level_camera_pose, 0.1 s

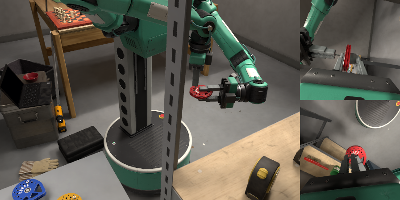R 162 489 803, 0 100 -1, 26 1 97, 8. L 193 550 815, -100 1 -6, 1 100 0, 32. Camera 666, 0 58 82, 100 0 0
R540622451500600499526501597008 L548638454400501494501600500032

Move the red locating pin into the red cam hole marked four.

R540623451500600499526501597000 L548637454400500495500600500000
